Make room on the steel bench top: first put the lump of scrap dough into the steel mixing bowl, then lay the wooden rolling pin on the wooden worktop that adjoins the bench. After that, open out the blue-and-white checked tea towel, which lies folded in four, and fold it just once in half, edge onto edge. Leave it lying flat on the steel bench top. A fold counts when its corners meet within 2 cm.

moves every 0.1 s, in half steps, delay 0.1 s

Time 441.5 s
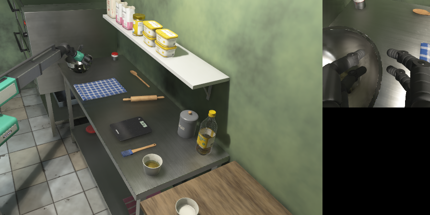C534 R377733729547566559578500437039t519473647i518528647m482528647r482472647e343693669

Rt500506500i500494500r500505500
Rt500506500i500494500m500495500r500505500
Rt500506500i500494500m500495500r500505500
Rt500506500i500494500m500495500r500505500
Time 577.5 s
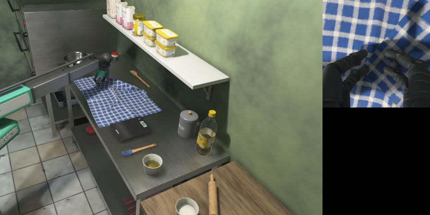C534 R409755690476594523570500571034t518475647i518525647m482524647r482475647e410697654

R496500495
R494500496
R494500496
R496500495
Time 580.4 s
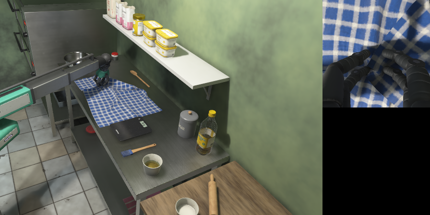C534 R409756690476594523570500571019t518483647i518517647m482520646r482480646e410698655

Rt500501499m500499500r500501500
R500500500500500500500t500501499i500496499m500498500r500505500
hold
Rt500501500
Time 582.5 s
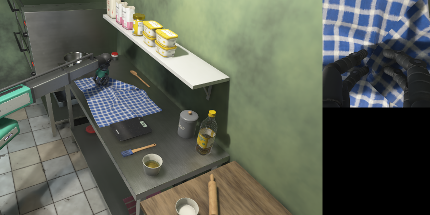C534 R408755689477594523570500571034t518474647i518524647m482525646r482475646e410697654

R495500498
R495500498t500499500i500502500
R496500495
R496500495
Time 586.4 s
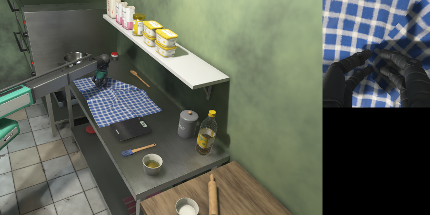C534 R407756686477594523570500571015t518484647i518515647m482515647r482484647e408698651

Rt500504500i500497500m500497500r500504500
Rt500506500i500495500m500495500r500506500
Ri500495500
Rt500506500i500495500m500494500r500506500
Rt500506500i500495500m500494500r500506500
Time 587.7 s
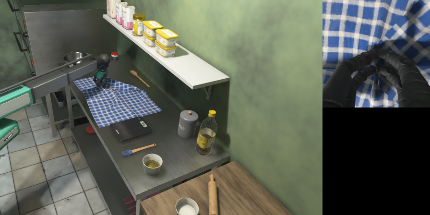C534 R407756686477595523570500571000t518495648i518507648m482510647r482491647e408698651

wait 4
Rr500508497
Rt500501498i500497497m500496498r500504498
Rt500494499i500504498m500502499r500498499
Rt500490499i500507499m500505499r500494499
Ri500507500m500505500r500494500
Rm500505500r500494500
Rm500502500
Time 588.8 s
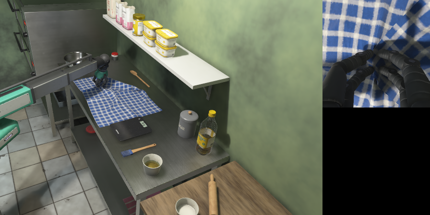C534 R407756686477595523570500571010t518487647i518513646m482514646r482487646e408698651

Rr500498500
Rr500501500
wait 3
R500498500
R500496500
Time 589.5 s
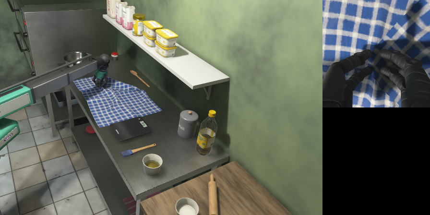C534 R407756686477594523570500571014t518485646i518515647m482515646r482485646e408698651

R500496500
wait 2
Rt500501500i500499500
Rt500505500i500495500m500495500r500504500
hold
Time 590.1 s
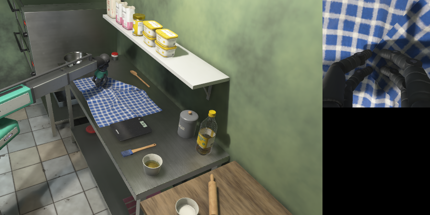C534 R407755686477594523570500571013t518486646i518514647m482515646r482485646e408697651

Rt500505500i500495500m500495500r500504500
Rt500505500i500495500m500495500r500505500
Rt500505500i500495500m500495500
Rt500505500i500495500m500494500r500505500
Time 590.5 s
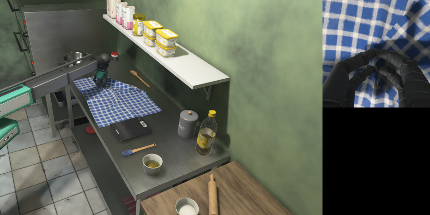C534 R407755686477594523570500571000t518493647i518508647m482510647r482489647e408697651

Rt500505500i500494500m500493500r500506500
Rt500506500i500493499m500493499r500507499
Rm500496498r500508498
Rt500506497i500491496m500491496r500508496
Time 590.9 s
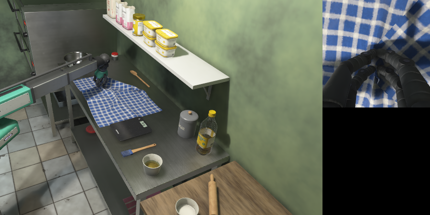C534 R407755686477595523570500571000t518495648i518507649m482509649r482490648e408697651

Rt500506497i500490496m500490496r500509497
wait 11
R500496500
R500488500e499488498
R500484500e500484500
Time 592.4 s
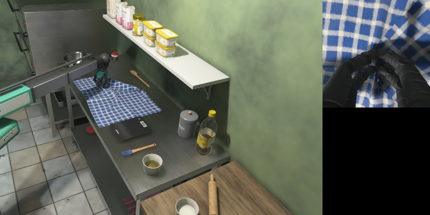C534 R407755686477595523570500571000t518495648i518507649m482509648r482491648e408697651

R500490500
hold
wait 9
R499500498t500503498i500494497m500493497r500505497
R497500497t500490500i500507499m500506499r500493499
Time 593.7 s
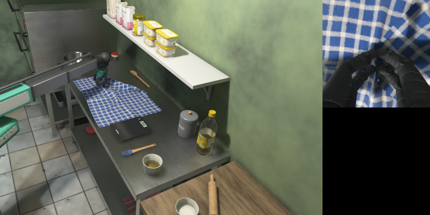C534 R407753686477594523570500571000t518495648i518507649m482509648r482491648e408695651

R497500497t500477500i500521499m500520499r500480499
R497500497t500474499i500525499m500524499r500477499
R497500497
R497500497i500510499
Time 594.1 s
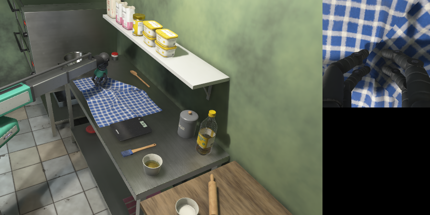C534 R406753686477594523570500571032t518475648i518523648m482524647r482476647e408695650

R497500497
R497500497
R497500497
R498500496
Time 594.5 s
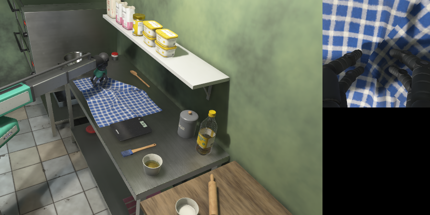C534 R406753685477594523570500571050t518467647i518533647m482533647r482467647e407695650

R498500496
R497500497
R497500497
R497500497
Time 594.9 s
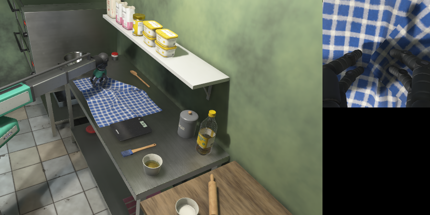C534 R405753684477594523570500571050t518467647i518533647m482533647r482467647e406695649

R497500497
R497500497
hold
hold
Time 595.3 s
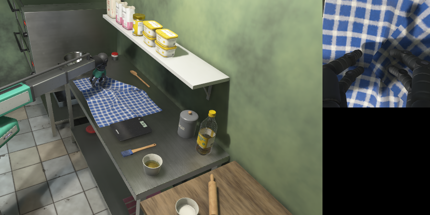C534 R404753684477594523570500571050t518467647i518533647m482533647r482467647e405695648

hold
R500502500
R500510500e499510498
R500516500e499516498
R500512500e499512498
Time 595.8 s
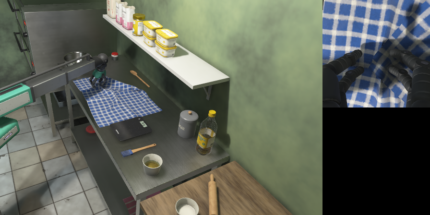C534 R404754683477594523570500571050t518467647i518533647m482533647r482467647e405696648

hold
hold
hold
R499500498503502497500
R498500496506502493500
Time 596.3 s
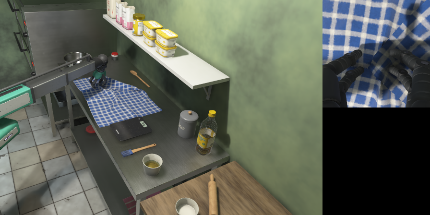C534 R404755683477594523570500571050t518467647i518533647m482533647r482467647e405697648

R497498497507502492500
R497498499508502494500
hold
R499500498501500497500
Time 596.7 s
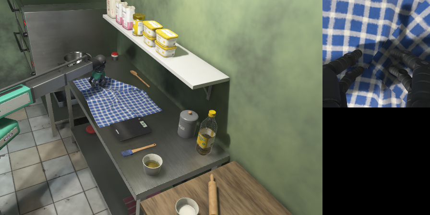C534 R404755683482594528572493570050t518467647i518533647m482533647r482467647e402697645

hold
R500500500
hold
R500504500
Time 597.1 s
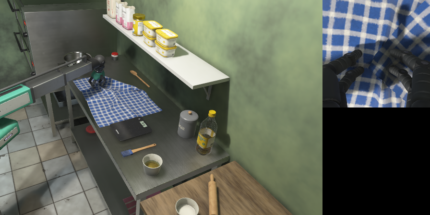C534 R404755683483594529571492570050t518467647i518533647m482533647r482467647e401697644

R500506500
R500506500
hold
Rr500498502
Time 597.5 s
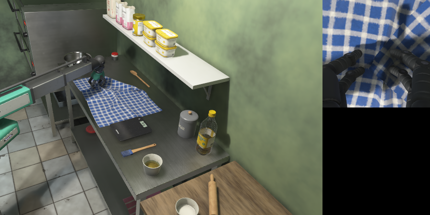C534 R403756683482594528572493569050t518467647i518533647m482533647r482469645e401698644

Rr500497502
hold
Rt500502500i500498500m500498500r500498503
R504502505t500505500i500495500m500495500r500503502
R507502506t500505500i500495500m500495500
R508502507t500505500i500495500m500494500
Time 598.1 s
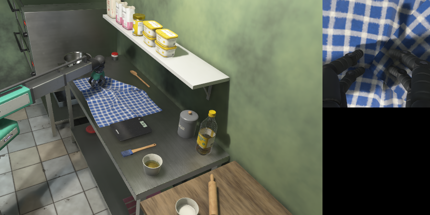C534 R404756683482595527572493569044t518470647i518530647m482530647r482469645e402698645

R510502508t500504500i500496500
R511502510r500504501
R511502510m500498500r500501501
Rt500505499i500493498m500492498r500508500
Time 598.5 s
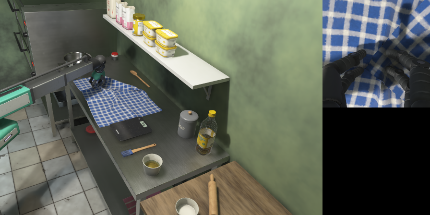C534 R404756683482595527572494569035t518475647i518526647m482526647r482466646e403698646

Rt500508497i500488496m500487496r500515498
Rt500509497i500487496m500487496r500518498
Rt500496501i500505502m500506502r500507502
Rm500511503
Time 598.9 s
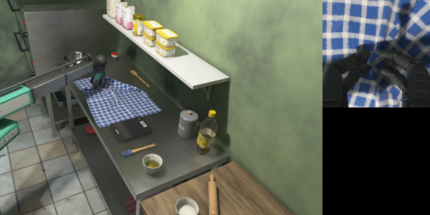C534 R405756684482595527572493569016t518483644i518514643m482514644r482478644e403698646

Rt500493502m500512503r500497504
R501500502m500505501
Rm500501500r500495503
Ri500501500r500494503
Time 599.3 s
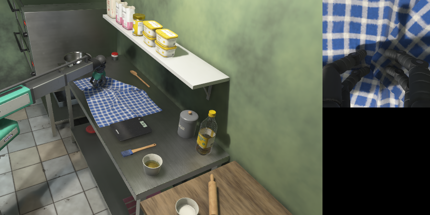C534 R405756684483594528571492570034t518475647i518525647m482525647r482479646e403698646

Rr500493503
Rr500492503
R501496502r500491503
R501484502r500490503e501484497
R499474503r500490503e501474497
R500472500r500499500e501474497
R500486500r500504498
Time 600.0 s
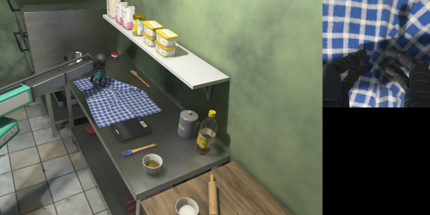C534 R405753684483594528571492570034t518475647i518525647m482525647r482471649e403695646

hold
hold
hold
R494500492497500503500t500503500i500496500m500496500r500504500
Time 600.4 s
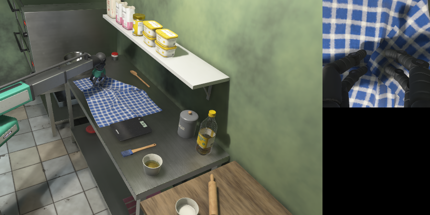C534 R405751684483594529571492570034t518475647i518525647m482525647r482474647e403693646

R487500486496498506500t500505500i500495500m500495500r500505500
R484500485494498505500t500505500i500495500m500495500r500505500
R486500484494500505500t500505500i500494500m500495500r500505500
R491500491497500503500t500504500m500495500r500505500
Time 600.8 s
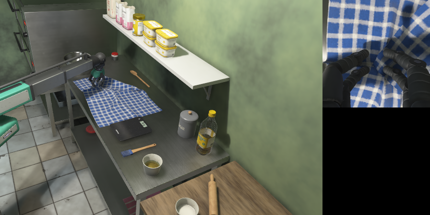C534 R403751682479595525571497570024t518480647i518520647m482520647r482479647e402693645

Rt500503499i500494498m500494498r500505498
Rt500509497i500486495m500486495r500514495
Rt500502499i500497499m500497499r500503499
Rt500504499i500494498m500494498r500506498
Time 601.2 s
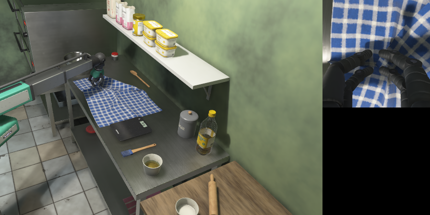C534 R402751681478595524571498570006t518488645i518510644m482510644r482489644e402693644

R496500500t500496502i500507503m500506503r500494503
R491500500
R493500499m500506502
hold
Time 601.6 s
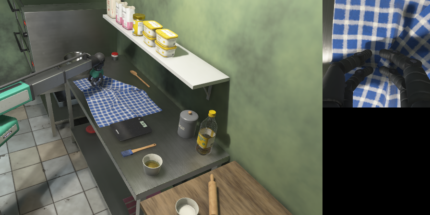C534 R401751681478595524571498570014t518485646i518514646m482514646r482485646e401693644

hold
R500502500
R500510500e500510500
R500522500e500522500
R500530500e500528500
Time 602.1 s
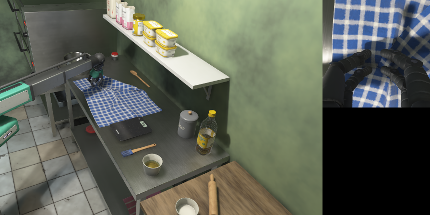C534 R401752680478595524571498570016t518484647i518516647m482516646r482484647e401694644

R500524500e500524500
hold
hold
hold
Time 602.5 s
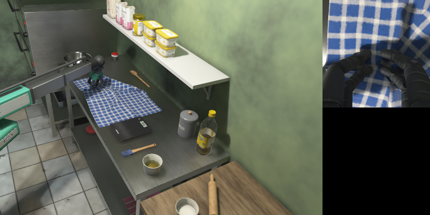C534 R400756680478594525571498570016t518484647i518516647m482515645r482485645e401699644

Rm500501502r500498502
hold
Rt500493500i500507500m500509502r500490502
Rt500484500i500516500m500520502r500478502
Rt500482500i500519500m500529501r500470501
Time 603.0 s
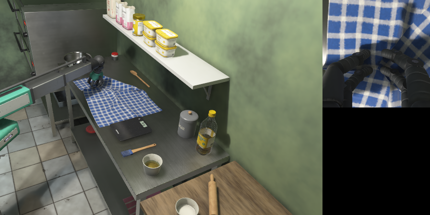C534 R400756680479595524571498570024t518480647i518519647m482516645r482485645e401698644

Rm500531501r500468501
Rm500527501r500471501
Rt500498500m500520500r500475501
Rr500478501
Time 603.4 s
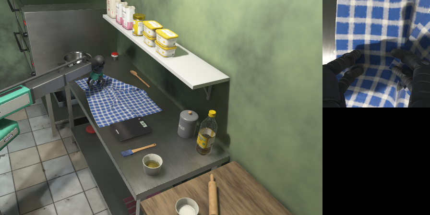C534 R401756680479595524571498570055t518465647i518535647m482542646r482464644e401698644

Rm500507500
Rm500503501r500482502
Rm500500501r500485502
Rm500497502r500487503
R498502501502500499500m500495502
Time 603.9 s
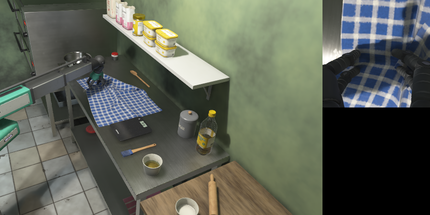C534 R401756680478595524571498570056t518464647i518536647m482548646r482459645e401698645

R497502499506502495500m500492502r500489503
R497502499508502494500m500490501r500489503
Rm500490501r500490504
R502502504m500492500
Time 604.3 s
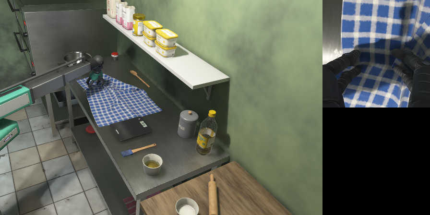C534 R400756680481595525571496570056t518464647i518536647m482541647r482461645e400698643

Rm500493500r500489505
Rr500490505
Rt500497500i500503500m500498499r500487504
Rt500489500i500511500m500510499r500477502
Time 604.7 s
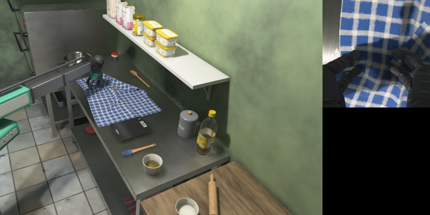C534 R400756680480595525572497570056t518464647i518536647m482535647r482462646e400698644

Rt500484500i500516500m500518499r500469500
Rt500488500m500520500r500468500
Rm500516499r500467499
Rm500507499r500467498
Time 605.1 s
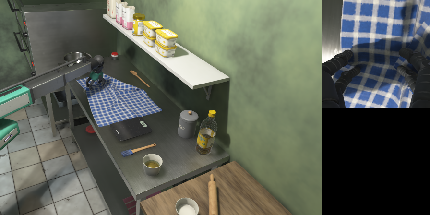C534 R401756680480595524572497570086t518449647i518551647m482552647r482460646e400698645

Rm500499500r500466498
Rm500496501r500465498
Rm500496500r500465497
Rr500464497
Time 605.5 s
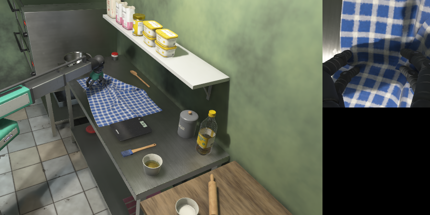C534 R401756680480595524571498570088t518448647i518552647m482553647r482458645e401698645

Rr500463496
Rr500463496
Rr500462496
Rr500462495
Rr500461495
hold
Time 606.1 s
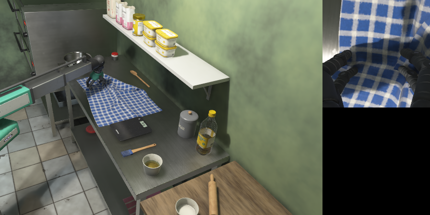C534 R401756680480595524571498570088t518448647i518552647m482552646r482451645e401698645

Rr500472495
R495500498m500501501r500489497
R496498495r500502501
R496498495r500509503
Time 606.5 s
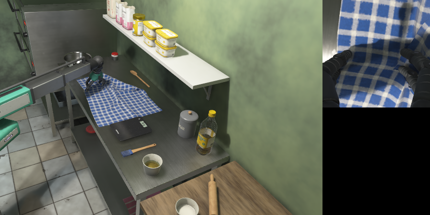C534 R400757680481595526571495570088t518448647i518552647m482552646r482421641e399699643

R497498497r500514504
Rr500518505
Rm500499501r500521505
Rr500524505
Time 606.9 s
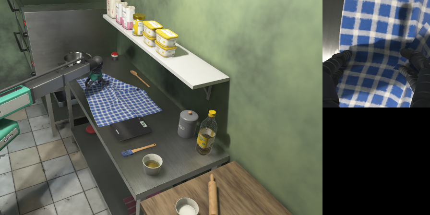C534 R400756679481595526571495570088t518448647i518552647m482553647r482427643e398699642

Rr500526504
Rr500528504
Rm500498500r500529503
Rr500529503
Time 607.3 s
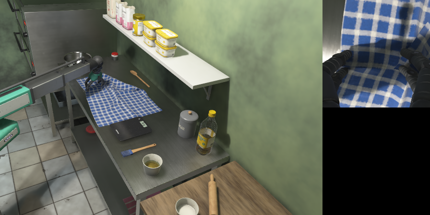C534 R399756679480595525572496570088t518448647i518552647m482553647r482436644e399698642

Rr500529503
R505498506m500498500r500529503
R505490506m500498499r500529502e496488491
R505480506r500526501e496478491
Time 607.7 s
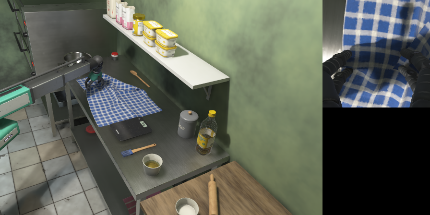C534 R399756679480595525572497570088t518448647i518552647m482552647r482450646e399698643

R501476502m500501500r500509500e496478491
Rr500487500
Rm500501500r500482500
Rr500484500
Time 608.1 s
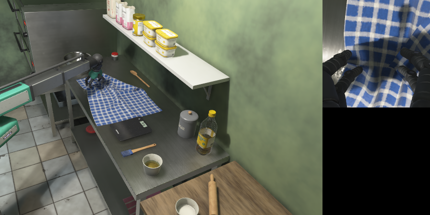C534 R400752680481594527571494570088t518448647i518552647m482552647r482460647e398694642

hold
hold
R508492503507498510500
R516482506514498520500
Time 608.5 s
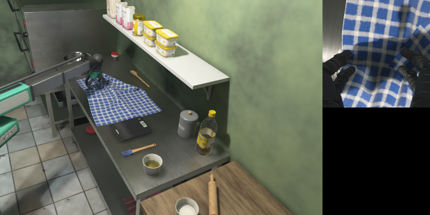C534 R400752680480594528571494570088t518448647i518552647m482552647r482449647e398694641

R521474508518498525500
R519470509519498527500
R519468507518498525500
R516472506514498520500
